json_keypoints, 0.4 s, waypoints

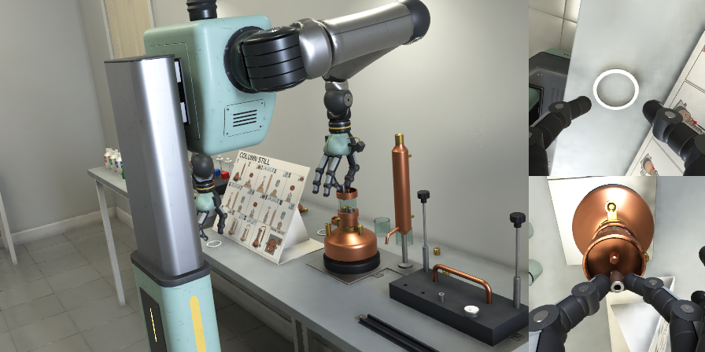R 422 20 237, -3 -1 -100, -100 -1 3, 10, tips 0 -15 145, 23 78 145, 0 13 147, -23 78 145. L 212 453 42, 1 -1 -100, 98 22 1, 46, tips 0 33 145, 23 -102 129, 0 -31 147, -23 -103 129. Base. Camera -519 -1119 674, 50 83 -26, 83 -54 -11
{"right": {"points": [425.9, 20.6, 357.2, 437.0, 19.7, 236.8, 407.0, 19.4, 237.7], "thumb": [0.0, -14.6, 145.0], "index": [23.0, 77.6, 145.1], "middle": [0.0, 13.1, 146.9], "ring": [-23.0, 77.6, 145.2]}, "left": {"points": [210.8, 453.9, 162.2, 244.3, 459.9, 42.5, 179.8, 445.5, 42.0], "thumb": [0.0, 32.9, 144.9], "index": [23.0, -102.1, 128.9], "middle": [0.0, -30.9, 146.5], "ring": [-23.0, -102.7, 128.9]}, "base": [0.0, 0.0, 0.000]}

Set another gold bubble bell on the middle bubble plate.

{"right": {"points": [424.8, 12.5, 397.0, 444.4, 11.7, 276.3, 397.5, 11.2, 277.8], "thumb": [0.0, -22.5, 145.0], "index": [23.0, 91.6, 137.3], "middle": [0.0, 21.8, 146.9], "ring": [-23.0, 92.1, 137.0]}, "left": {"points": [210.8, 453.9, 162.2, 244.6, 459.9, 42.5, 179.5, 445.4, 42.0], "thumb": [0.0, 33.1, 145.1], "index": [23.0, -102.2, 129.8], "middle": [0.0, -31.6, 146.5], "ring": [-23.0, -102.6, 128.9]}, "base": [-0.1, -0.3, 0.000]}
